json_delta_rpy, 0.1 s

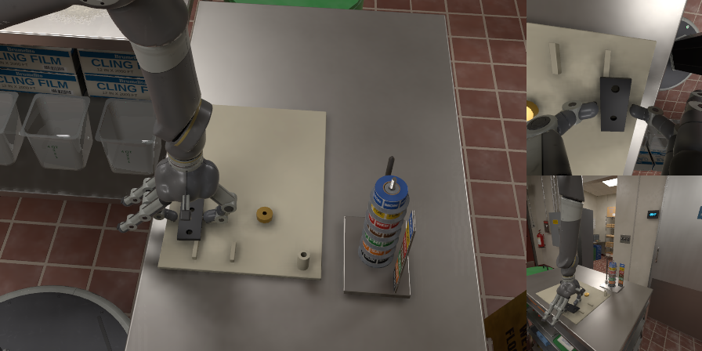R 437 -113 17, -2 1 -100, -91 41 2, 48, tips 0 -37 158, 30 123 159, 0 34 160, -30 123 158. Base. Camera 233 -884 1137, 26 57 -78, 91 -41 1

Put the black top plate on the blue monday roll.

{"arm": {"grip": 0.26, "middle": {"middle_x": 0.0, "middle_y": -1.0, "middle_z": 0.0}}}
